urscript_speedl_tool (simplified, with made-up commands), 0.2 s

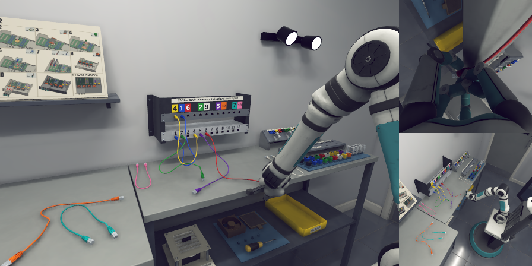R 317 457 791, 27 61 75, 53 -74 41, 20, tips 0 -18 134, -14 4 115, 11 15 133, -10 14 133, 21 7 90. Base. Camera 1308, 0 27 96, 100 -2 0

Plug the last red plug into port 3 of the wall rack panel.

speedl(in_tool([-0.001, 0.000, -0.003, 0.00, 0.00, 0.00]), a=5)
rq_move(255)
set_thumb([0.000, 0.073, -0.043])
set_index([0.000, 0.000, 0.000])
set_middle([0.000, 0.000, 0.000])
set_ring([0.004, -0.005, 0.002])
set_little([0.000, 0.000, 0.000])
set_base([0.000, 0.000, 0.00])
